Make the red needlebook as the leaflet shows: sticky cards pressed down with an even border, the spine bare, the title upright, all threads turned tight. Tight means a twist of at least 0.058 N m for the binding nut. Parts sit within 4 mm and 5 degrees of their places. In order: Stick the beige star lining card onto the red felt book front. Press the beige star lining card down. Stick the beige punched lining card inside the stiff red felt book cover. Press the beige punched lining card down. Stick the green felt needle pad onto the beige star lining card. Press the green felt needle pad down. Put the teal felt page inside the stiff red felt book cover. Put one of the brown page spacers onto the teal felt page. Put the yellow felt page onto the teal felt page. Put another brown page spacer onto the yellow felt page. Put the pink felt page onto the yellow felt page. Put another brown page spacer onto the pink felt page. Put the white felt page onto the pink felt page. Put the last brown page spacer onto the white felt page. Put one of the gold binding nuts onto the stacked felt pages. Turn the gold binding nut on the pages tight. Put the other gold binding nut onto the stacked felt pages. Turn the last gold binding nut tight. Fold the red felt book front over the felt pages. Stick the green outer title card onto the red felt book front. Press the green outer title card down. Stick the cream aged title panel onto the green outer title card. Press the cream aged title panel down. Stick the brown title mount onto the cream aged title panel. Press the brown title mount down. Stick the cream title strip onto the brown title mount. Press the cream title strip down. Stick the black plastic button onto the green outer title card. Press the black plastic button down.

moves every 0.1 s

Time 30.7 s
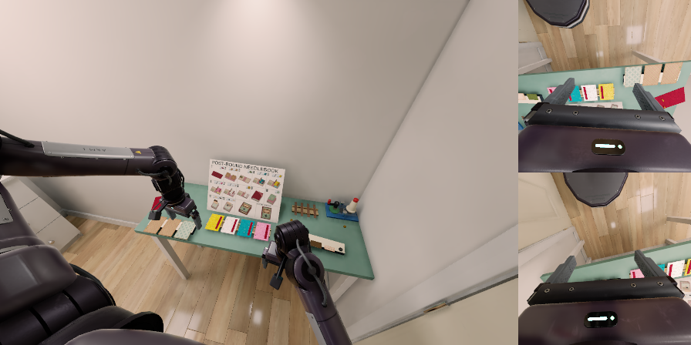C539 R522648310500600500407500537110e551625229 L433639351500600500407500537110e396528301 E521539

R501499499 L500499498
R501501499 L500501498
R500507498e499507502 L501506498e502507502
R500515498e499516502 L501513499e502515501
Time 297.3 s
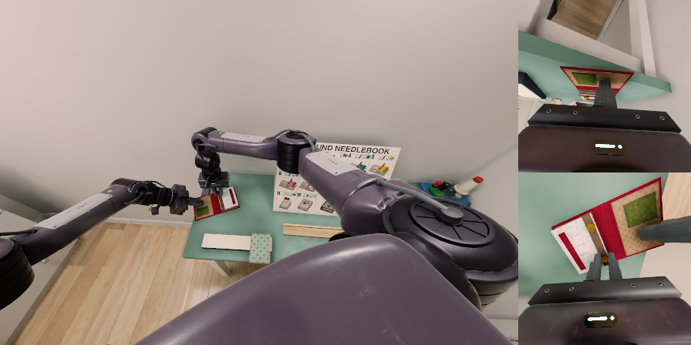C552 R459662354500600500400500500013e526575331 L442665344564573522468500595000e399570262 E471552

R502499500500507500500
hold
hold
hold
R502499500501500500510
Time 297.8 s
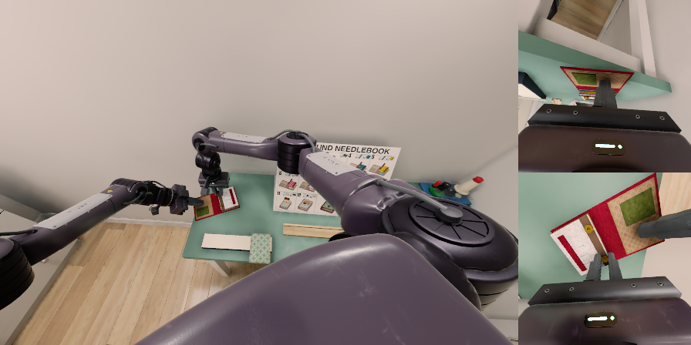C552 R459662354500600500400500502013e527575331 L442665344564573522468500595000e399570262 E471552

R502499500501500500508
hold
hold
R500500499500489500500e494494500
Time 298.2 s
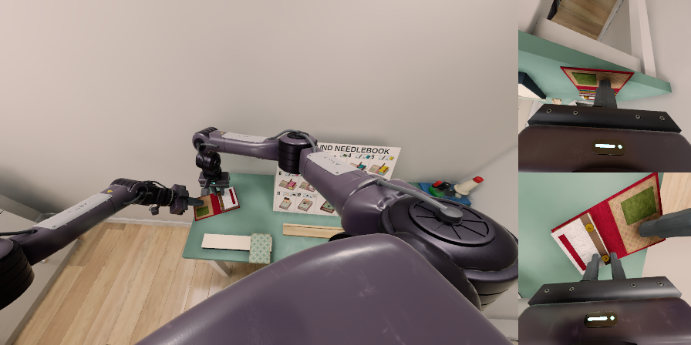C552 R459662354500600501400500503021e527576331 L442665344564573522468500595000e399570262 E471552

R500500498500466500500
R500499499500450500500
R501499499500445499500
R501499499501444500500
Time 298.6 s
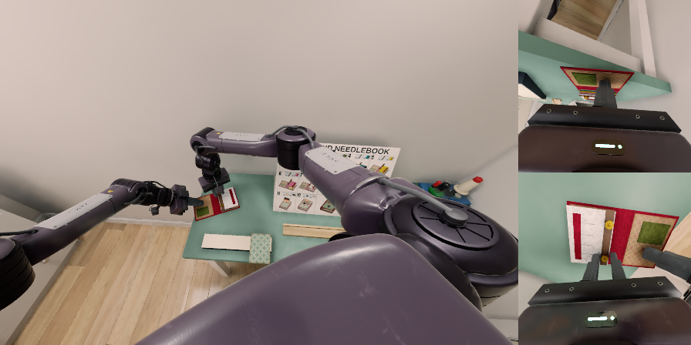C552 R459662354500600500420500440021e526572332 L442665344564573522468500595000e399571262 E471552

R501500499500444500500
R501500500500444500500e493487502
R500499499500443500500
R501499499500444500500
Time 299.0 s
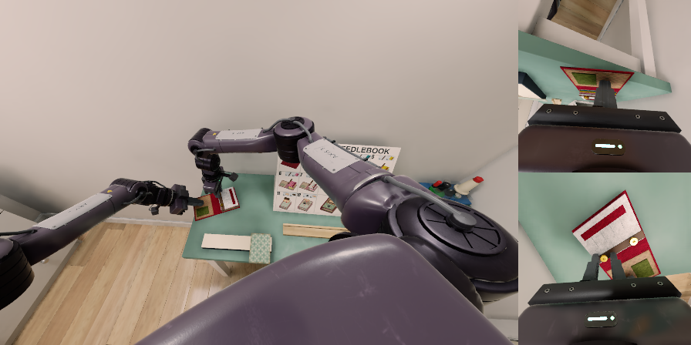C552 R459662354500600500494500400021e525566333 L442665344564573522468500595000e399570262 E471552

R501499499500444500500
R501499499500444500500
R501499499500444500500e493486499
R501500499500444500500
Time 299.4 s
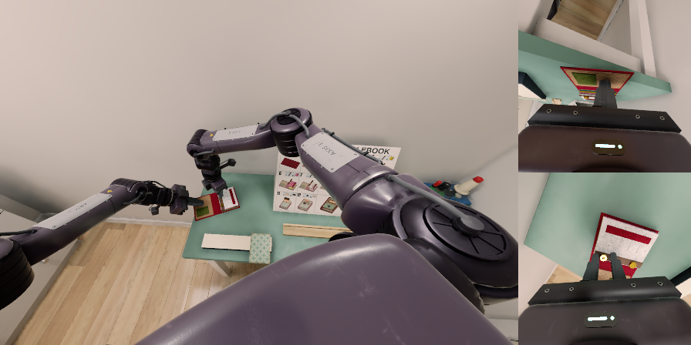C552 R459662354500600500572500431021e523561334 L442665344564573522468500595000e399570262 E471552

R501500499501444500500
R501499499500444500500
R501499500500444500500e490484497
R500500500500444501500
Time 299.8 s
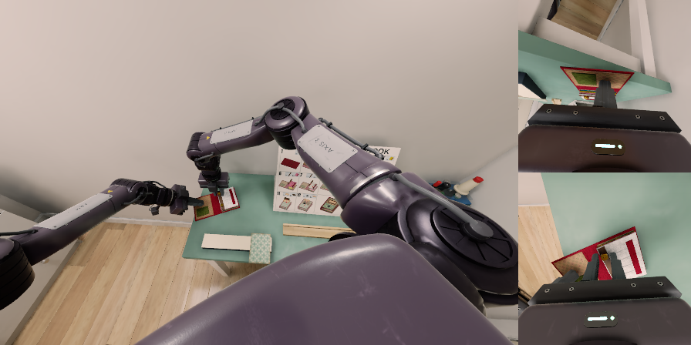C552 R459662354500600500599500511021e520554333 L442665344564573522468500595000e399571262 E471552

R501499499500444500500e494493497
R501499499500444500500e496500498
R501500499500444500500e498502498
R501500499500444500500e498502498
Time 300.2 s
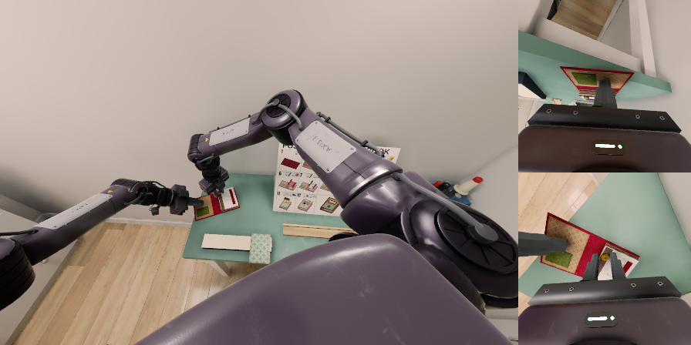C552 R459662354500600500556500583021e519552333 L442665344564573522468500595000e399571262 E471552

R501499500500444500500e498501498
R501499500500444500500e497501498
R501500499500444500500e497502498
R501500499500444500500e497502498
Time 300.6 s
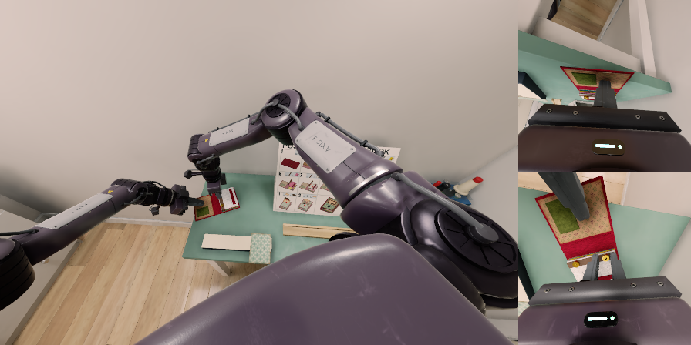C552 R459662354500600500474500596021e519552333 L442665344564573522468500595000e399571262 E471552

R501500500500444500500e497504499
R501499500500444500500
R501499499500443500500
R501499499500454500479
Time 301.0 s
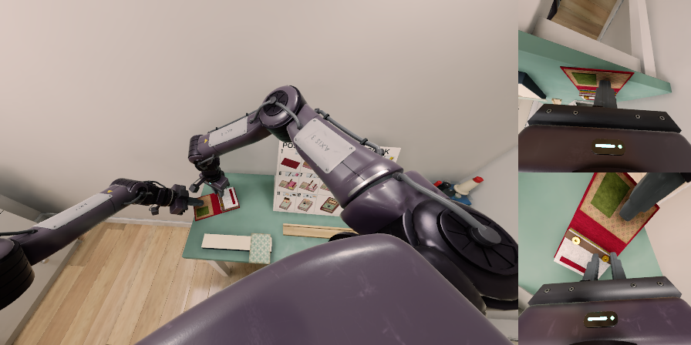C552 R459662354500600501409500542021e517549332 L442665344564573522468500595000e399571262 E471552

R501500499500478500500
hold
R501499500500500500500
hold
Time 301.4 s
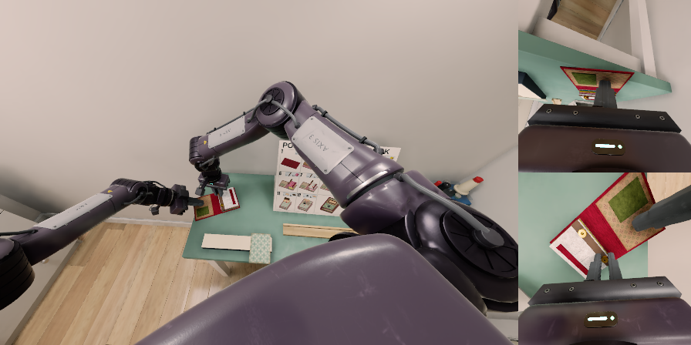C552 R459662354500600500403500523013e516547332 L442665344564573522468500595000e399571262 E471552

hold
R501499500500511500500
R501499500500534500500
R502499500500550500500
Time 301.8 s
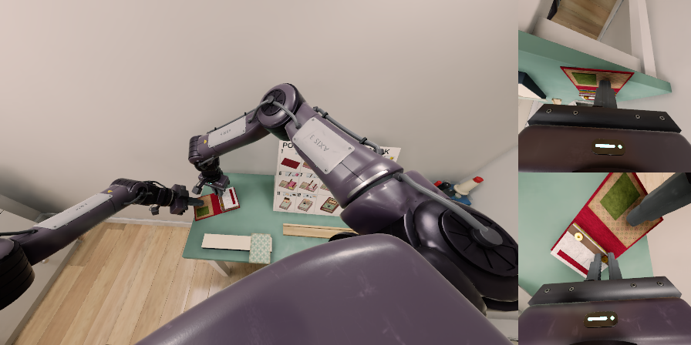C552 R459662354500600500411500546012e517549332 L442665344564573522468500595000e399571262 E471552

R502500499500555500500
R502500499500556500500
R502499499500556500500
R502499499500557500500
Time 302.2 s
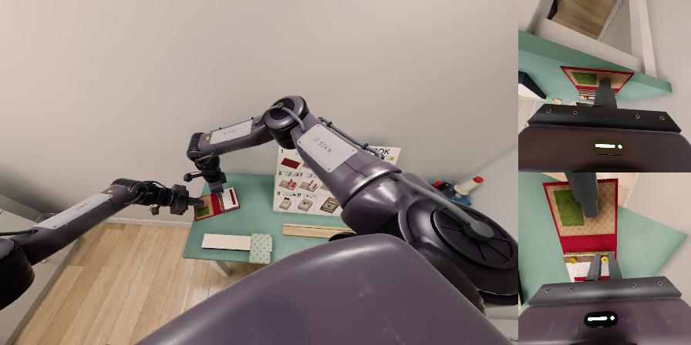C552 R459662354500600500476500597012e521556333 L442665344564573522468500595000e399571262 E471552

R501499500500557500500
R501499499500556500500
R501500499500556501500
R501500499500556501500
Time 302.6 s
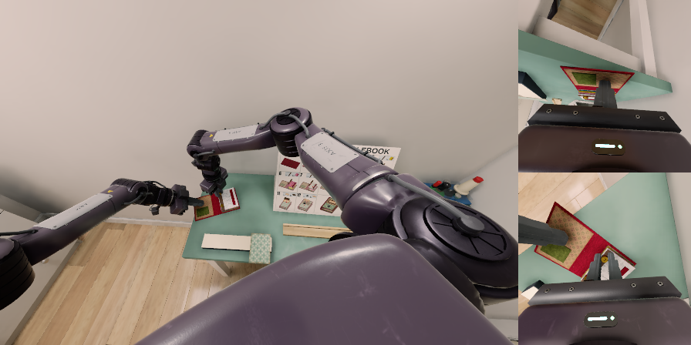C552 R459662354500600500559500581012e524562334 L442665344564573522468500595000e399571262 E471552

R501499499500556500500
R500499499500556500500
R500499499500556500500
R500499499500557501500
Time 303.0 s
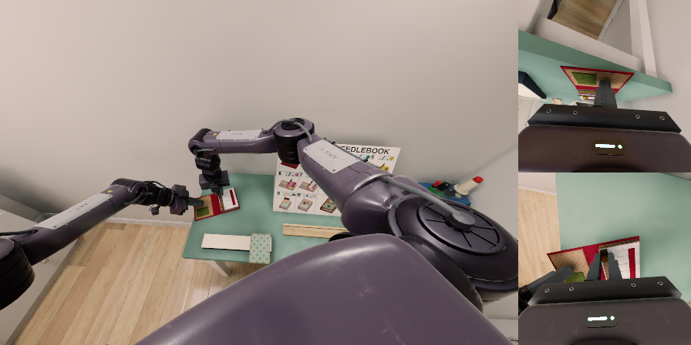C552 R459662354501600501600499508012e525568333 L442665344564573522468500595000e399571262 E471552

R500499499500557501500
R499499499500556501500
R499500499500556501500
R499499499500556501500e496503498
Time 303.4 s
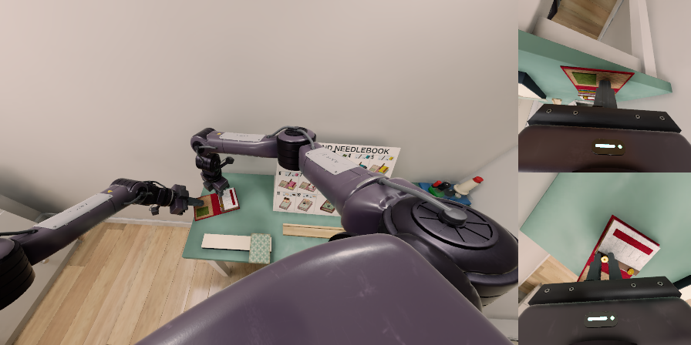C552 R459662354500600501570500429012e526573331 L442665344564573522468500595000e399571262 E471552

R499499499500557501500e495498500
R498499499500557501500e496499499
R498499500500557501500e496500499
R499499500500557501500
